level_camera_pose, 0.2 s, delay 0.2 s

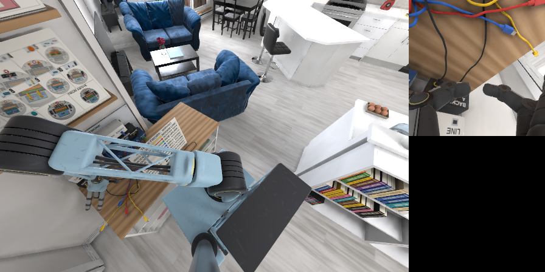R -669 938 203, -38 92 -7, 3 -6 -100, 21, tips 0 -23 158, 30 124 157, 0 21 160, -30 124 158. Base. Camera 1898, 0 84 54, 100 0 0
R333735301462592493503494400021t500500500i500500500m500500500r500500500 B500500500

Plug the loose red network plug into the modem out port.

R344736288472592473556493418021m500499500r500501499
